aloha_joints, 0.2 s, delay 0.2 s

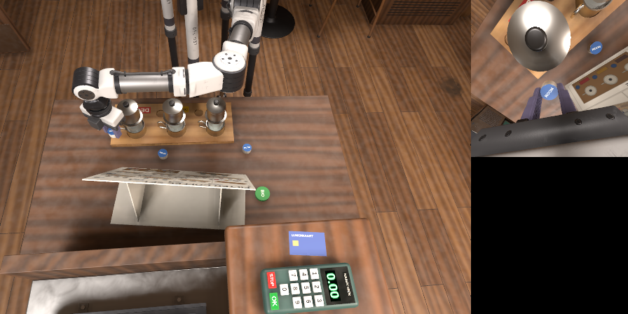R joints 34 99 89 77 -98 -93 -57, 419 -576 125, 0 -1 -100, 81 58 0, 31. Torso joints 637. Base. Camera 1013 -539 973, -36 28 -89, 49 87 7
[0.588, 1.722, 1.546, 1.349, -1.705, -1.620, -0.991, 0.28, 0.637, 0.000, 0.000, 0.000]

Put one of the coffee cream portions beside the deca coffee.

[0.648, 1.775, 1.521, 1.514, -1.766, -1.624, -1.603, 0.22, 0.637, 0.000, 0.000, 0.000]
